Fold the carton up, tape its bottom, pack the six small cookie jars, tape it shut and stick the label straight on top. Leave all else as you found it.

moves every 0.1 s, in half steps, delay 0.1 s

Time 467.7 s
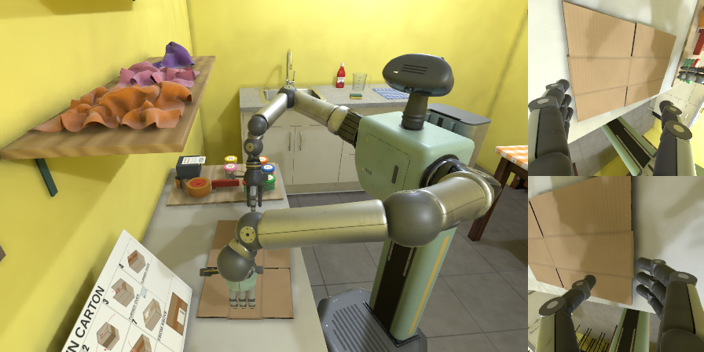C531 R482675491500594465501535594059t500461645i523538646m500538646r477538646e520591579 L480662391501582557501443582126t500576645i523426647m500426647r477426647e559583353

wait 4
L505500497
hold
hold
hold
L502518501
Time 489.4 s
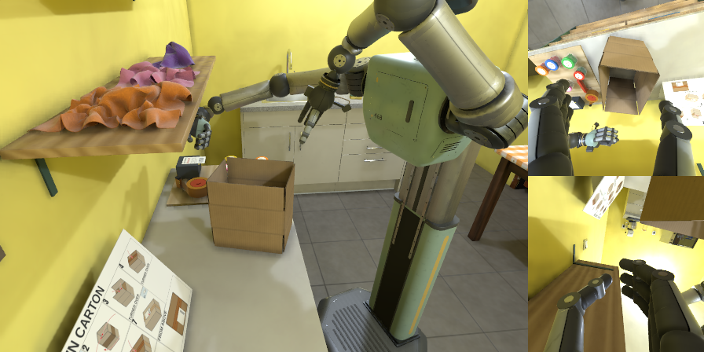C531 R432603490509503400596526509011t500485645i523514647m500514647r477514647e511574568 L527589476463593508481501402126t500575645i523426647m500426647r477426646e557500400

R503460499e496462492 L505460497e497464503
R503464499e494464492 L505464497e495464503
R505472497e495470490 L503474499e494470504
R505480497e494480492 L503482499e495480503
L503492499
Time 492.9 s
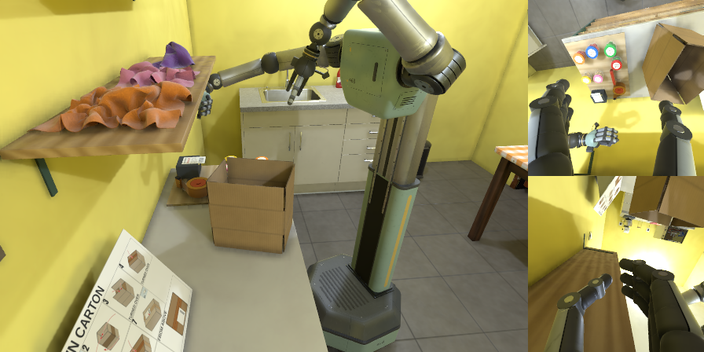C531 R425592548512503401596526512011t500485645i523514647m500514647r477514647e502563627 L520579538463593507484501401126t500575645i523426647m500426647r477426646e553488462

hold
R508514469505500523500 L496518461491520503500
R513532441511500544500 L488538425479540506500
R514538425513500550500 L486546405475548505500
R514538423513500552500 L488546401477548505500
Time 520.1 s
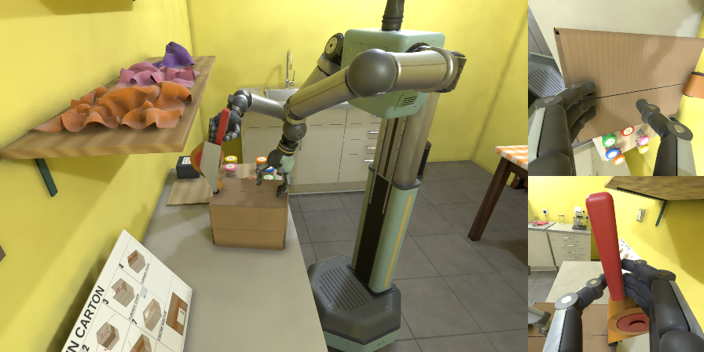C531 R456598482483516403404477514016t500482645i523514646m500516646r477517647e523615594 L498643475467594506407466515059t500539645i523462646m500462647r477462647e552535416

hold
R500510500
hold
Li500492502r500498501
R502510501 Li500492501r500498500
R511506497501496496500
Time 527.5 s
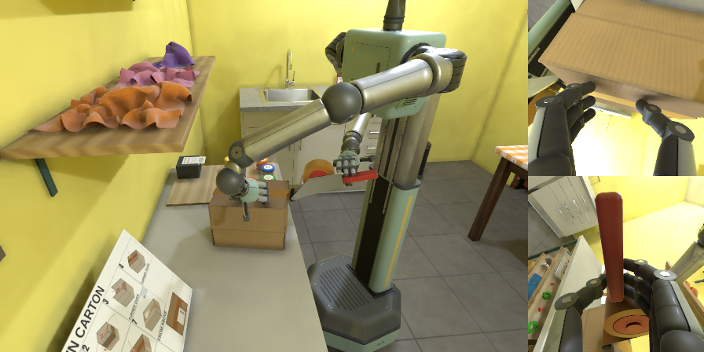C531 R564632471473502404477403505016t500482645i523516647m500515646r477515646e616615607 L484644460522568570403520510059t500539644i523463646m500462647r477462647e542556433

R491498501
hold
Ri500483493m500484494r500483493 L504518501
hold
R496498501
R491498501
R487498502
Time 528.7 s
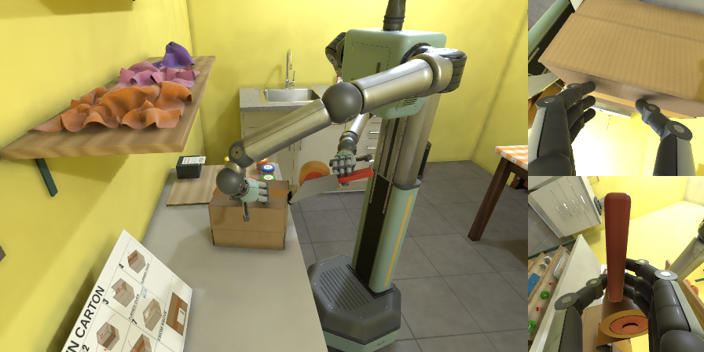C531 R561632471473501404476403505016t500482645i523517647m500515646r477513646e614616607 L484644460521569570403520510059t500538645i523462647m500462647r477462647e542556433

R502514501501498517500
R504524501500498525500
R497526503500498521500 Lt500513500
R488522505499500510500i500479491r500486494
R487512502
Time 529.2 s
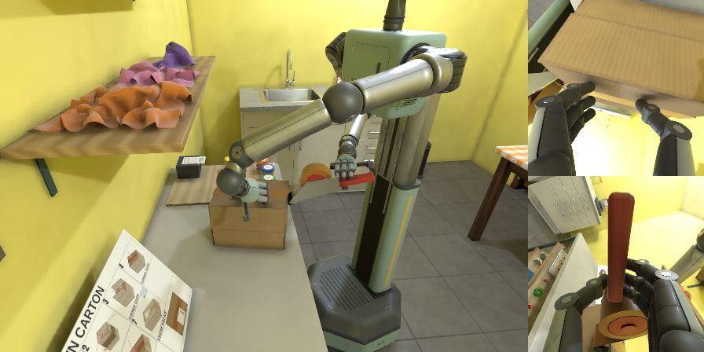C531 R562635471474499403486401505016t500482645i523518647m500516646r477513646e611617608 L484644460521569570402520510059t500538645i523462647m500462647r477462647e542556432

hold
Lt500511500
hold
R491494501499500502500i500477490r500488495
R482476503500500487500
R473456504498500474500 Lt500510501
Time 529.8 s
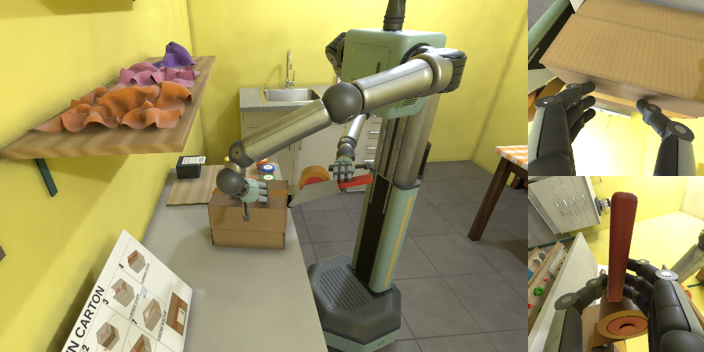C531 R561637472474498403486401506016t500482645i523519647m500516646r477513646e610618607 L484644460521569570402520510060t500540644i523462646m500462647r477462647e542556433

R467448504498500468500
R461446504496500467500e504502489
R454446506496500467500 Lt500510501i500498501
R448450506496500467500 Lt500510501
R443452507494500467500
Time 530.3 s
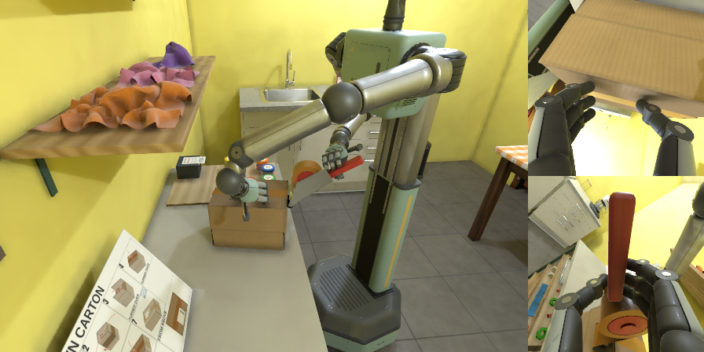C531 R552625473474504403455411508016t500482645i523518647m500516646r477513646e612618605 L483644460521569570402520510060t500539644i523461646m500462647r477462647e542556432

R439456506495500465500
R437462507496500465500 Lt500509501
R441468506497500472500
R465484504497500484500 Li500499501
R485496501499500497500
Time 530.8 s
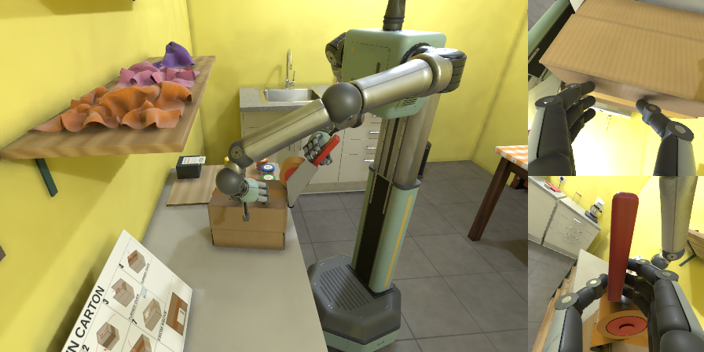C531 R537614474477509403427432511016t500482645i523519647m500516646r477512646e600624602 L483644460521569570403520510060t500539645i523462647m500462647r477462647e542556433

hold
R497500501
R501496503499498502500
R514478502499492483500
R522456505498484466500e454514500 Lt500509501i500499500
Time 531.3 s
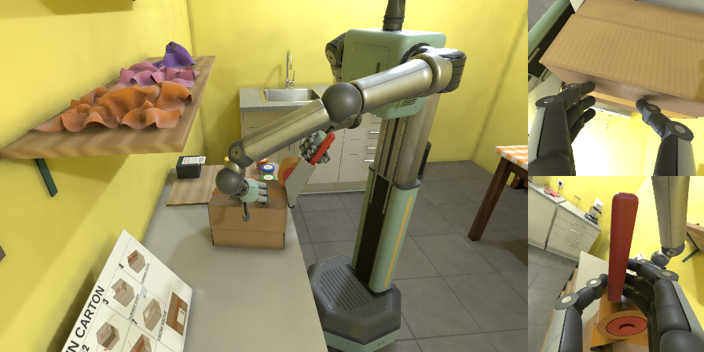C531 R536614474477510403424436511016t500482645i523519647m500516646r477512646e598625602 L483644460521569570403520510060t500539645i523462647m500462647r477462647e542556433

R497436510500482462500e404524490
R465426512499482464500e347524491
R443422520498482468500e317506502
R435424532498482472500e317484513 Lt500510501i500498501m500499500r500499500
R432442554499486483500e366468537 Lt500515500i500495500m500495500r500496500
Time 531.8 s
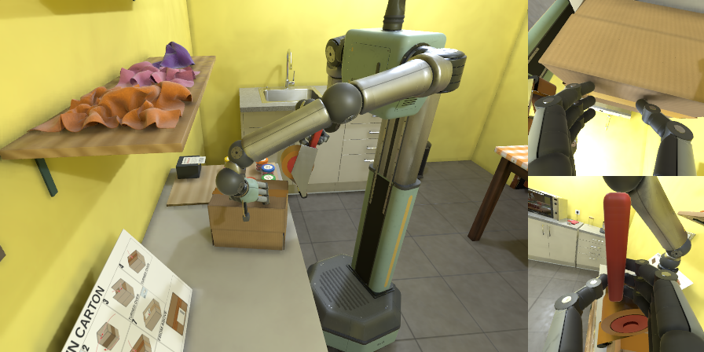C531 R532597477496514401406465499016t500482645i523517647m500516646r477514646e568629601 L483644460521569570402520510059t500538645i523461646m500462647r477462647e542556432

R434466573499492497500e425464562 Lt500518500i500493500m500494500r500494500
R438484587499496510500e469464578 Lt500519500i500493500r500495500
R440496590499500516500 Lt500520500
R436506589498500518500 L506510502t500521500i500499500
R434516582498500518500 L504500501t500521499i500502500
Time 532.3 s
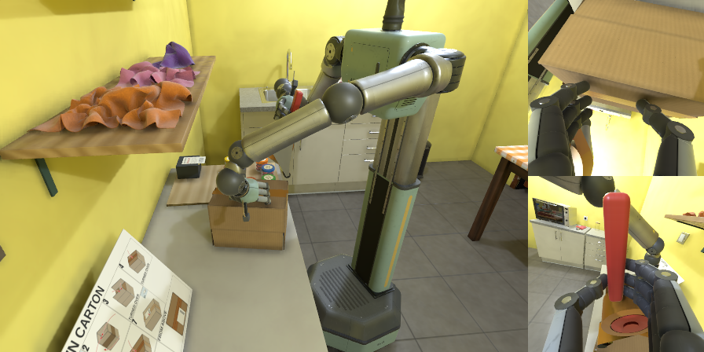C531 R516589495503514401405468492016t500482645i523517647m500516646r477514646e549619617 L483644460521569570402519510065t500539644i523454647m500457647r477457647e542555431

R427528577498500520500 L504492501t500519499
R426538573500500521500 L504486501
R431540570500500519500 L506486502t500506499
R436542568500500519500 L508490501t500492501
R434546569502500521500 Lt500487501
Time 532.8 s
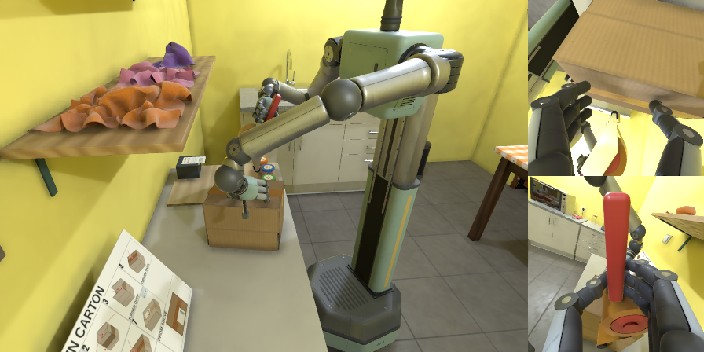C531 R496596517502513401412453492016t500482645i523517647m500516646r477514646e551611632 L483642460522569569403521510085t500559644i523455647m500456647r477456647e542553430

R432544567502498520500
R429544565500498519500 Lt500492500
R429544565500500519500 Lt500496500
R430544568502500520500
R432544567502500520500
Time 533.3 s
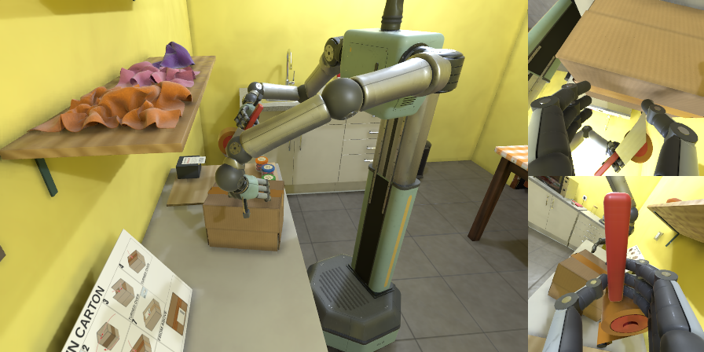C531 R477608536501513401421439491016t500482645i523517647m500516646r477514646e544603638 L484642460522569569403521509074t500547645i523455647m500456647r477456647e542552430

R432544567502498520500
R435544565502498520500
R435542565502500520500
R436542563502498520500 L504498499
R447534552503498518500
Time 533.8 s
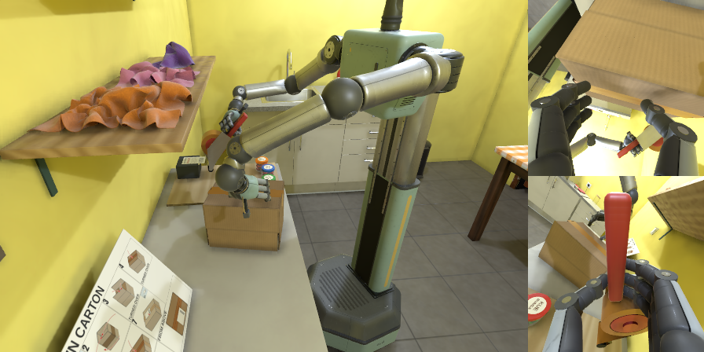C531 R455622556500513401433426490016t500482645i523517647m500516646r477514646e529591640 L484642460522569569403521509072t500546645i523455647m500456647r477456647e542552430

R462526538503500516500
R474522527503498511500
R477520526503498511500
R475522526504498514500e438466451
R479540519510494520500
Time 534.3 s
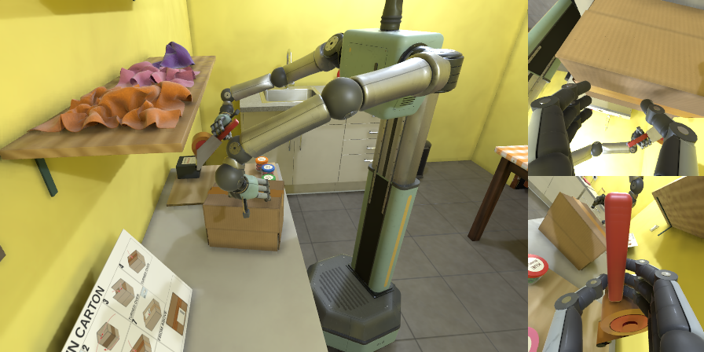C531 R443630567500514401442419488016t500482645i523517647m500516646r477514646e513580632 L484641460522569569403521509072t500546645i523455647m500456647r477456647e543552430

R482556509517490526500
R491570501522486530500
R499580491527484534500
R506590483530482537500
R509596480532482538500
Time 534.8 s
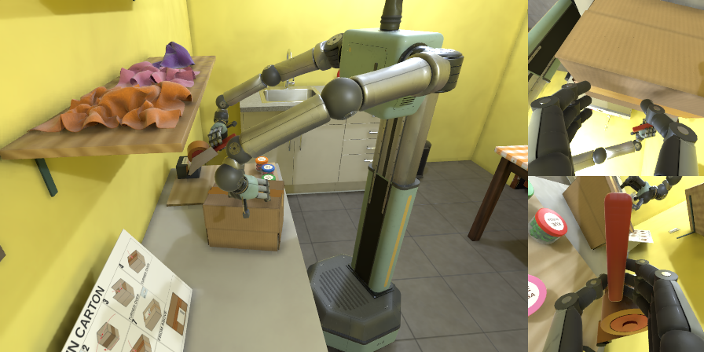C531 R438645570504528404461412473016t500482645i523517647m500516646r477514646e503577621 L483642460522569569403521509072t500546645i523455647m500456647r477456647e543552430

R505584477535482536500
R504554474539486529500
R503526472545488523500
R504516476546490519500
R504516474546490521500
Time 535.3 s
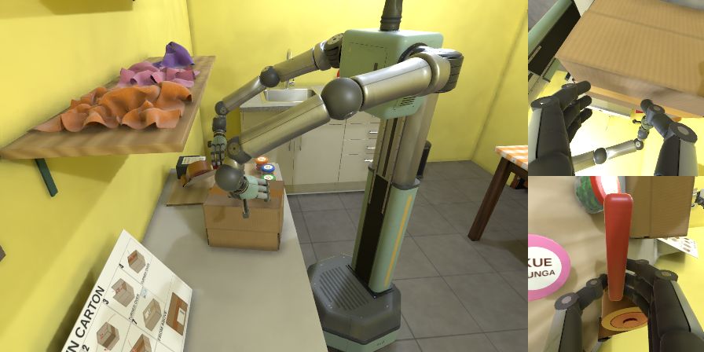C531 R438668564507563423495423437016t500482645i523517646m500516646r477514647e501576619 L483642460522569569403521509072t500546645i523455647m500456647r477456647e543552430

R502522473546492521500
R500524473546494519500
R500528473546494519500
R500532475546496519500
R499532477546498519500
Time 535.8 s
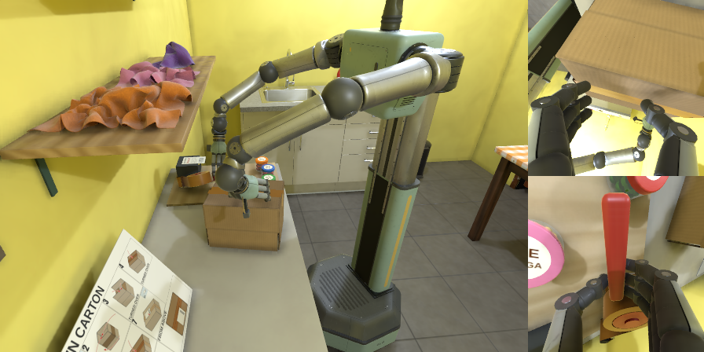C531 R438676558499591458512459410016t500482645i523517646m500516647r477515647e499572617 L484642460522569569403521509072t500546645i523455647m500456647r477456647e542552430

R498532480544498518500e471508428
R497528482539498517500e474508424
R498520487527500513500m500483492r500485494
R502508494513500506500
hold
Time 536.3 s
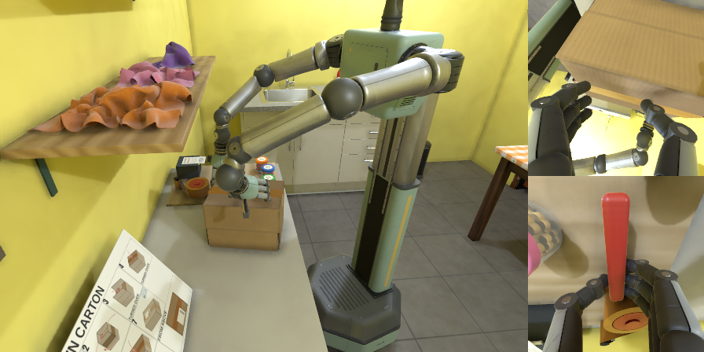C531 R436685553484599494518497402016t500483644i523517646m500516647r477515647e493573602 L483642460522569569403521510072t500546645i523455647m500456647r477456647e543552430

hold
hold
hold
R503498499501500498500t500525487i500482492m500485494r500487495
Rt500511496i500492497m500494498r500495498
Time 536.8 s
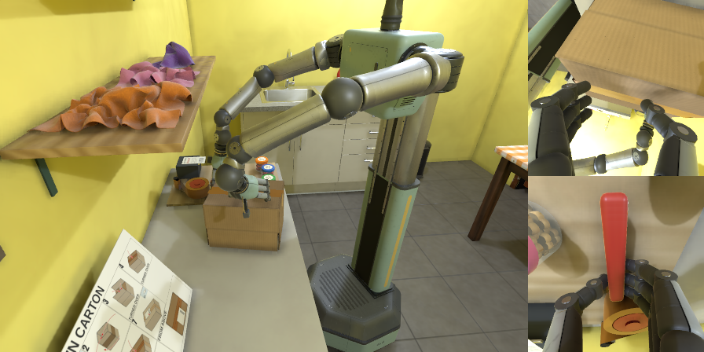C531 R436685554484599495518498402016t500483644i523517646m500516646r477515647e493573602 L483641460522569569403521509072t500546645i523455647m500456647r477456647e543552430

Rt500499500i500500501m500501500r500500501
R504498501i500501500r500501500
Rm500501500r500501500
Rt500500499i500501500m500501500r500501500
Rt500499500i500502500m500502500r500503500
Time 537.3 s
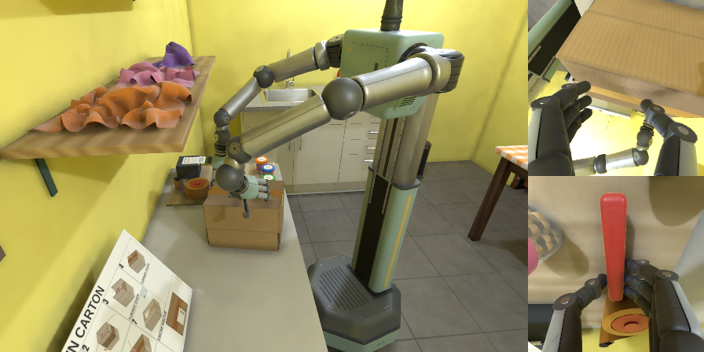C531 R437686554485599495518498402020t500480645i523519647m500518647r477517647e493574601 L483642460522569569403521509072t500546645i523455647m500456647r477456647e543552430

R503496499t500495500i500506500m500506500r500508500
Rt500490500i500508500m500509500r500510500
Rt500492500m500507500
Rt500495500
Rt500499500
Rm500501500
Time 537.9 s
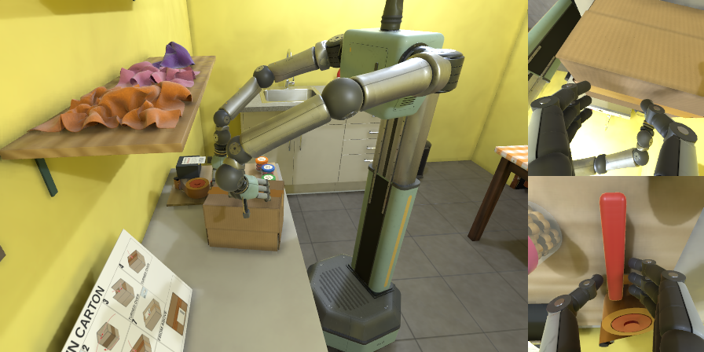C531 R437686554485599495518498402037t500471645i523527647m500526647r477527647e493574601 L484642460522569569403521509072t500546645i523455647m500456647r477456647e543552430

R504484499t500496500i500504500m500504500r500504500
R504466499t500499500i500500499m500501500r500501500
R502454501t500496500i500503500m500504500r500503500
R505450497t500499500i500500499m500501500r500501500 L505496497t500499500i500501500m500501500r500501500
R523452482491484508500t500496500i500504500m500504500r500504500 L501490477t500496500i500504500m500504500r500505500
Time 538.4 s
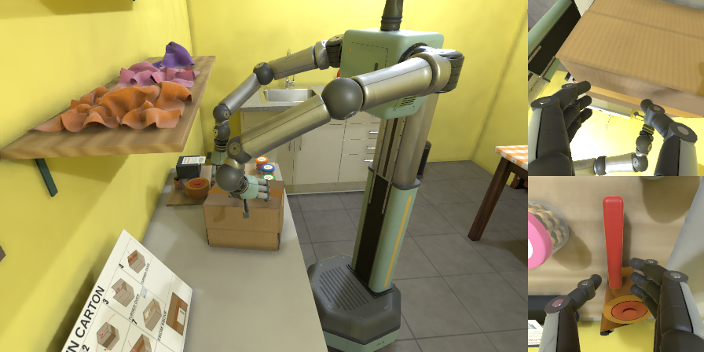C531 R437680554485599495518498402041t500469645i523528647m500529647r477529647e493571604 L484642460522569569403521510072t500546645i523455647m500456647r477456647e543552430

R546454462480464517500t500493500i500507500m500506500r500507500 L498482453501498503500t500495500i500505500m500505500
R561456454474454521500t500490500i500510500m500510500r500510500 L492486447506490506500t500495500i500505500m500505500r500505500
R562456451472452522500t500489500i500511500m500511500r500511500 L484498451511478510500t500497500i500501500m500501500r500501500
R563456449472452522500t500488500i500512500m500512500r500512500 L480512458515470513500t500488498i500506499m500506499r500506499
R558458449472452522500t500488500i500512500m500512500r500512500 L478520470516468516500t500498500i500502500m500501500r500501500
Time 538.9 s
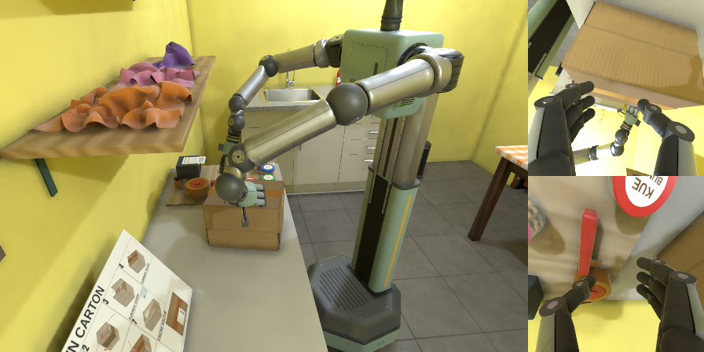C531 R449666543475591468553486417063t500459645i523540647m500540647r477540647e499566622 L479640449510566575401516500063t500541645i523460647m500461647r477461647e545555427

R556458451471452524500t500487500i500512500m500512500r500512500e526490542 L476522476516468516500
R556460451471452524500t500487500i500512500m500512500r500511500 L476522478517470514500
R556458451471452524500t500490500i500509500m500509500r500509500 L477522480517468514500
R557460453472452522500 L478522483516468516500
R555458453472450522500r500503499 L477520480516468516500
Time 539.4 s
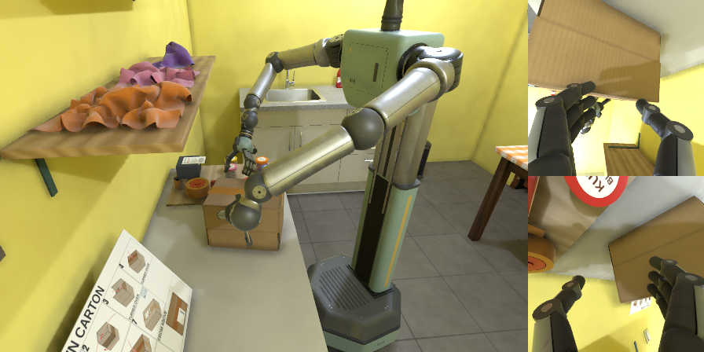C531 R462656529477575438585484449094t500444645i523556647m500556647r477556647e507564634 L472646443482554582403506475059t500539645i523462647m500462647r477462647e554567418

R556460451473450525500r500501499 L477522480516468516500
R554458448473452525500 L486514485511478510500
R554460450472452522500 L497506495
R536474467481468515500
R514490490
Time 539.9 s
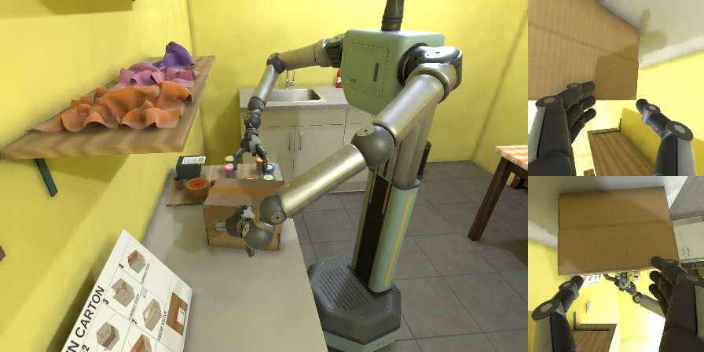C531 R478644514500551414600499499099t500441645i523557647m500558647r477558646e508565635 L466650439460542581410500455059t500539645i523462647m500462647r477462647e560577416

R504496499497498501500 L503496503
R502498501
hold
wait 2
R504498499 L505496504
hold
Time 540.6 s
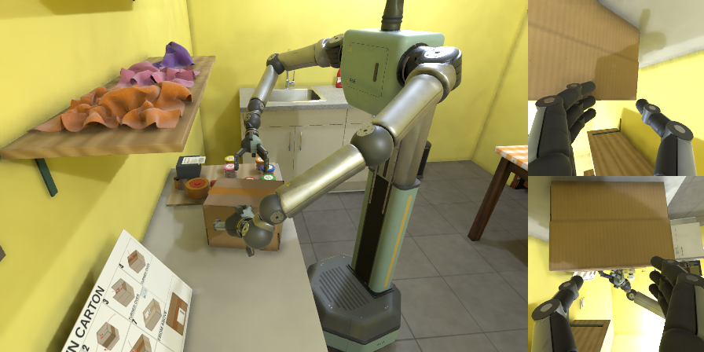C531 R479644514501550413600500501099t500441645i523557647m500558647r477558646e508566635 L466650439460542581410500455059t500539645i523462647m500462647r477462647e560577416

hold
hold
R503502499 L504500499
R503512499e494510494 L504510499e493516510
R502528501e496526494 L504526501e493532508
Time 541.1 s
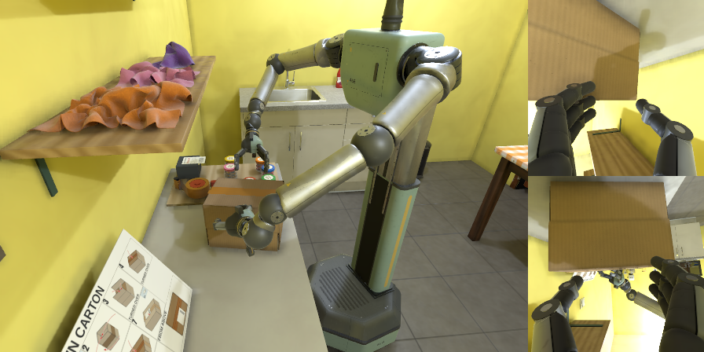C531 R479644514501550413600500501099t500441645i523557647m500558647r477558646e508566634 L466650439460542581410500455059t500539645i523462647m500462647r477462647e560577416

R502540501e497542495 L503540503e492544512
R502550501e496548492 L504548501e488550519
R503546499e496546494 L504546501e491550516
R504544499e497546495 L504544501e494548511
R504538499e499544497 L504538501e496544507
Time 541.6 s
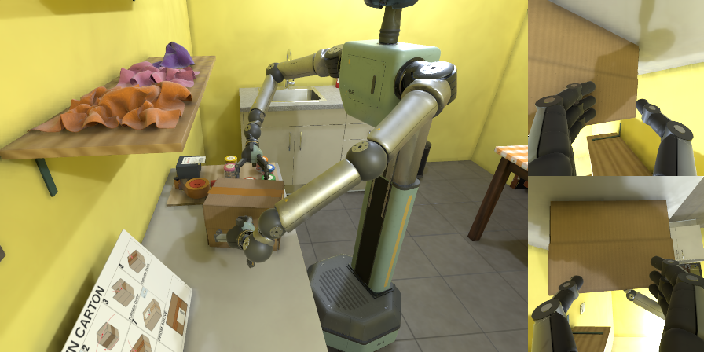C531 R479657513501550413600500501099t500441645i523557647m500558647r477558646e507576634 L466663439460542581410500456059t500539645i523462647m500462647r477462647e559588418

R504538501e499544497 L506536502e496544507
R502536501e499542497 L504534501e497542501
R502526501e498536499 L504524501e502536494
Re498518499 L504510499e501518498
R503500499 Le496504507
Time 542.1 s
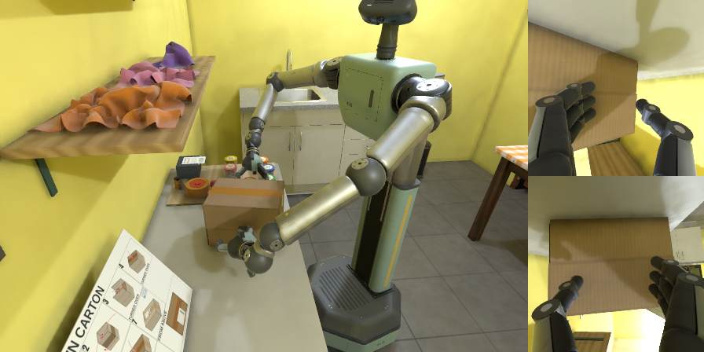C531 R479666514501550413600500501099t500441645i523557647m500558647r477558646e508587634 L466672439460542581410500455059t500539645i523462647m500462647r477462647e560599416

hold
hold
hold
R504500482 L503500509
R505500466502502501500 L503500518
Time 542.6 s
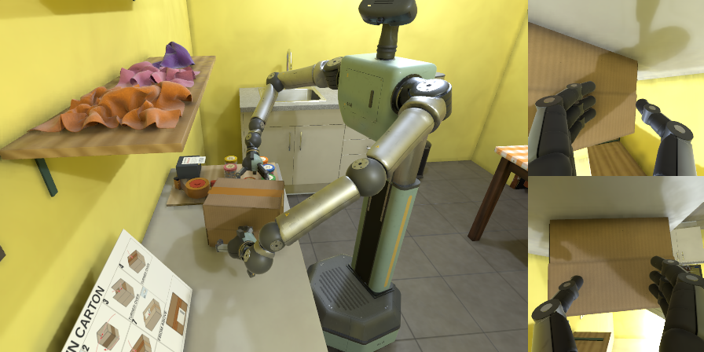C531 R479666514501550413600500501099t500441645i523557647m500558647r477558646e508588634 L466672439460542581410500455059t500539645i523462647m500462647r477462647e560599416

R503498465 L504500520
R501498471 L507498523
R501498477 L508498521
R501498484 L507496519
R504498489 L503496516
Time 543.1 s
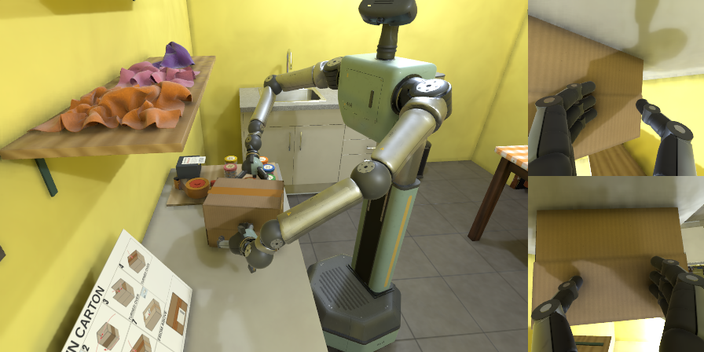C531 R479666506499551414600500500100t500440645i523557647m500558647r477558646e505590629 L467672444460542581411500455059t500539645i523462647m500462647r477466646e563600414

Lr500493501
Lr500490502
Rt500501500 L501496511499502502500r500488502
Lr500487502
L501498511500500500500r500485502
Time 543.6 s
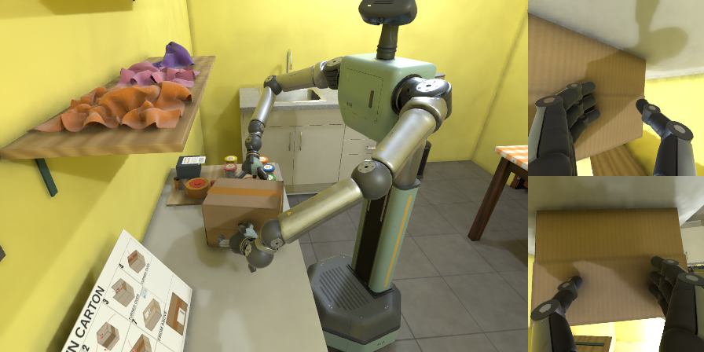C531 R479666505499551414600500499100t500440645i523557647m500558647r477558646e504590629 L467672444460542581410500456059t500539645i523462647m500462647r477469645e563600413

Lr500484502
Rr500501501 Lr500483502
R503498490 L502498513r500482502
R503492490499498497500t500501500r500500501 L501492515r500481502
R503468490496498486500 L501466515r500480502
R504440489490500474500t500501500 L502440513r500479502
R502432488485502462500 L504432514r500478501
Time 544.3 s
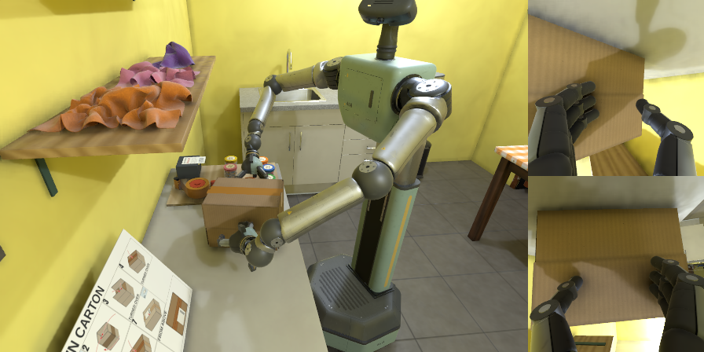C531 R479664506501550413600496499099t500441645i523557647m500558647r477559647e505589630 L467670444460542581410500456059t500539645i523462647m500462647r477467646e564598412

R502440488482502452500 L503440516r500477501
R501458490479504449500t500500501 L501458517r500476501
R502472488479508449500r500497501 L501472517r500476501
R504478489479510449500t500499501 L501476517r500476500
R504482487479512449500 L503478516r500475500
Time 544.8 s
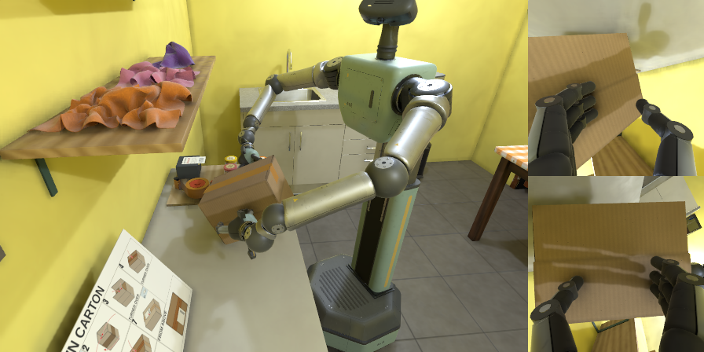C531 R479651505514532406589454497098t500442645i523558647m500558647r477560647e506590632 L467657444460542581410500455059t500539645i523462647m500462647r477466646e568593405

R507490485479514449500r500496500 L505488516r500474500
R506500487482514450500t500498500 L505498516
R508506488485516449500 L505504518r500475500
R507506485487518448500r500495501e512538489 L503506518r500475500
R509506486489518448500t500498500 L503504518500502500500
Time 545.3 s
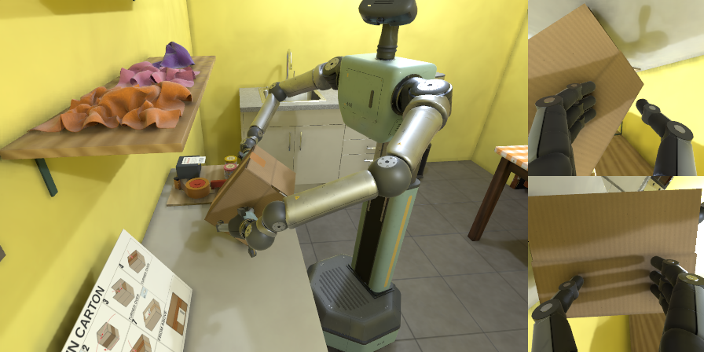C531 R479650505511511401561421498098t500441645i523558647m500558647r477560646e511600632 L467655443460542581410500456059t500539645i523462647m500462647r477463646e569592405

R511506485489518448500 L503502518
R511506485492518447500t500498500r500494502 L503502518
R511504485494518448500 L505504518
R511502485495522450500t500498500 L505504518
R511502487495524450500r500494502 L503504518502502501500r500479500
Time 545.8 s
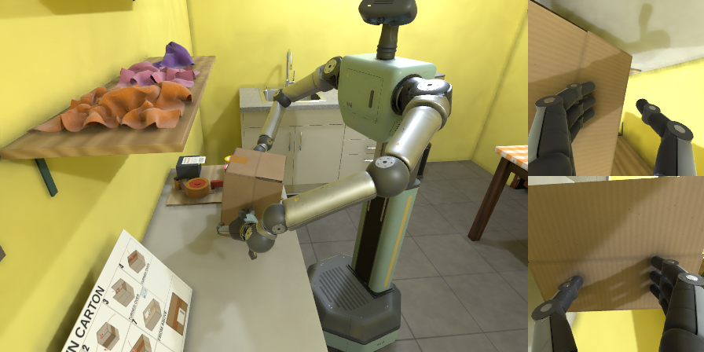C531 R480652504493499400511401500099t500441645i523558647m500558647r477559646e517608633 L468657443460543581410500456059t500539645i523462647m500462647r477460647e569592405

R508502488495526450500 L503506518
R506502489494528452500t500498499r500499500 L503506518
R507502490497530451500r500503499e513518498 L505506516
R507502490499530451500e509512497 L505504516r500478500
R507500492503530453500 L505504516
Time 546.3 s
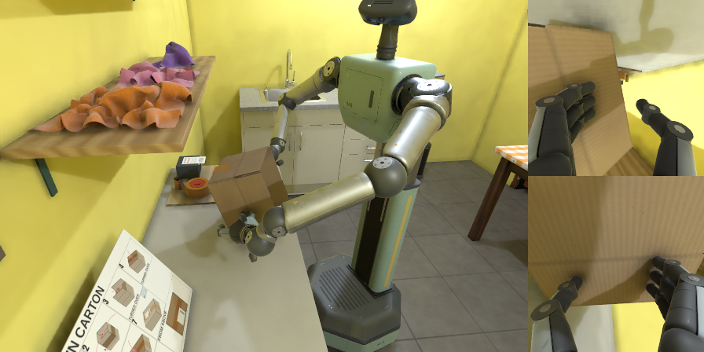C531 R482654503469503405467406508100t500440645i523559646m500558647r477555647e523613635 L468659443461542582410500457059t500539645i523462647m500462647r477462647e568593406

R507500490506530449500r500502500 L503504518
R506502489506526449500i500498501r500501500 L503504518
R504500489506522449500t500498500 L503504518
R504500489508518448500 L503504518r500478499
R502502488508516448500 L503508518
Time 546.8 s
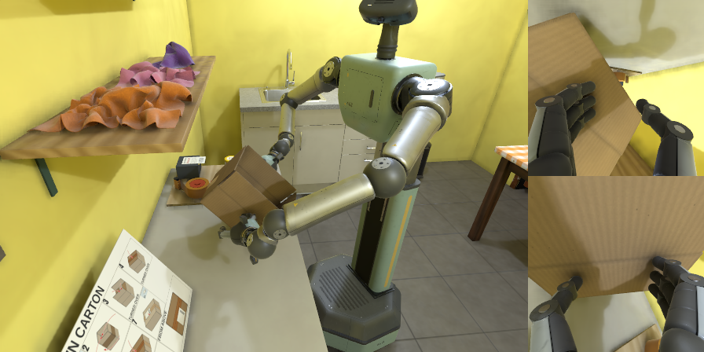C531 R483656503453526416431430517100t500440644i523559646m500558647r477558647e525613636 L469661442461542582410500457059t500539645i523462647m500462647r477462647e567594407

R502518488509512446500 L502524520r500479499
R502538488507510446500e464490476 L502544520498502499500
R500552487505506445500t500498501i500496502 L502560520
R497558489503502446500 L500564519
R497550489501500458500 L500554521r500478500
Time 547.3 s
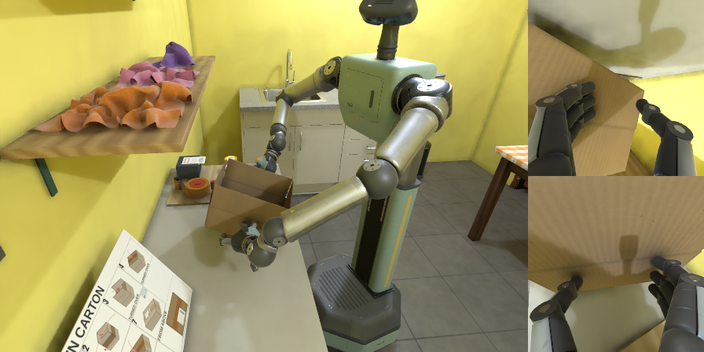C531 R483663504461551423409466524100t500441645i523559646m500558647r477558647e519609634 L469668442462542582409500458059t500539645i523462647m500462647r477462646e564598411

R502536488500500475500i500496501 L502540521
R504522489500498487500 L502528520
R503516490500498494500 L501522517
R502512492499498497500 L500516515e480516536
R503510497t500498500 L499510510r500479501e482516536
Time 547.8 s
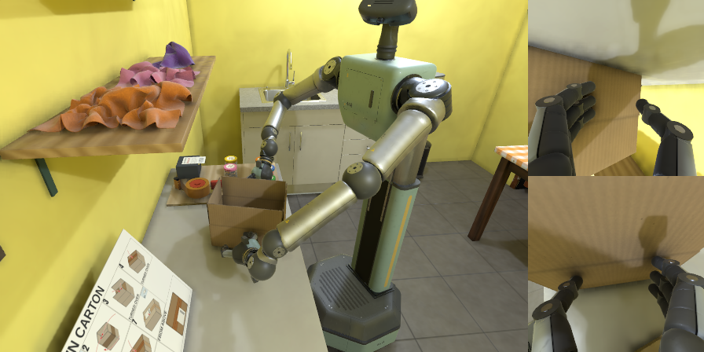C531 R483675504475561425404492525100t500440646i523559647m500558647r477558647e517611631 L469681442462542582409500458059t500539645i523462647m500462647r477461646e559604421

R504504501t500498499i500496500 L499508502r500481501
R504500508 L499506496
R503496505 L501502496r500488500
Rt500501500i500499500 L502498501r500496499
Rt500502500i500502500 Lr500502500
